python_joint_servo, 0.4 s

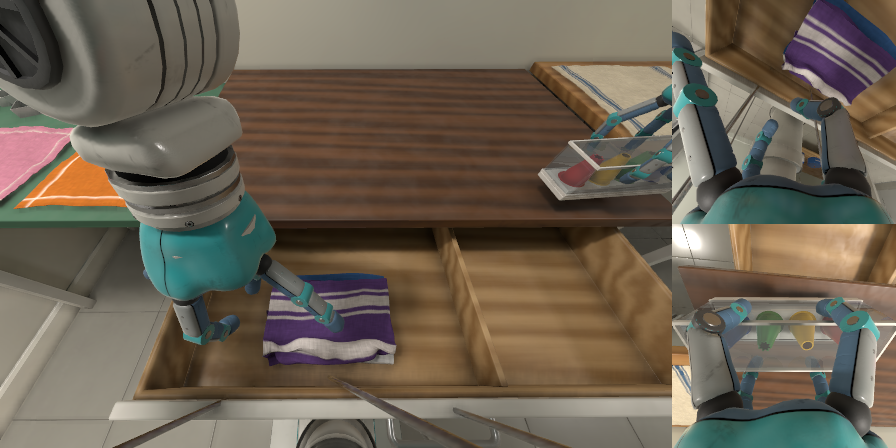R joints 53 78 -77 95 86 -62 -21, 419 -461 929, 0 0 -100, 65 76 0, 86, tips 0 -52 123, 51 0 123, 0 48 123, -47 0 123. L joints 62 30 -87 123 -107 85 90, 210 93 928, -23 6 -97, 94 -26 -24, 24, tips 0 19 123, 96 0 108, 0 -19 123, -96 0 108. Torso joints 575. Base. Head -1 56. Camera 148 -1 1157, 56 -1 -83, -1 -100 0
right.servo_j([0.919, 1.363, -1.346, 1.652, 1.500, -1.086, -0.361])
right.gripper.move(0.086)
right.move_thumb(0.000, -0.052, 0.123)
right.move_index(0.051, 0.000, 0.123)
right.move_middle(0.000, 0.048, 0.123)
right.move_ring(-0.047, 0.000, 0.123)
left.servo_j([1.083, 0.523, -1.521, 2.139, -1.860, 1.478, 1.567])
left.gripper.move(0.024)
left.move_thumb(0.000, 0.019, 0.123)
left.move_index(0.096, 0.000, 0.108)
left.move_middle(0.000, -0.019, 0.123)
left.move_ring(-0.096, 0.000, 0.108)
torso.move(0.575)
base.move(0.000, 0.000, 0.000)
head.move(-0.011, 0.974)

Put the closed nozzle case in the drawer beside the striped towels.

right.servo_j([0.865, 1.479, -1.391, 2.052, 1.321, -1.045, 0.029])
right.gripper.move(0.071)
right.move_thumb(0.000, -0.039, 0.123)
right.move_index(0.028, 0.000, 0.121)
right.move_middle(0.000, 0.025, 0.120)
right.move_ring(-0.026, 0.000, 0.120)
left.servo_j([1.080, 0.522, -1.524, 2.135, -1.865, 1.476, 1.565])
left.gripper.move(0.025)
left.move_index(0.096, 0.000, 0.109)
torso.move(0.577)
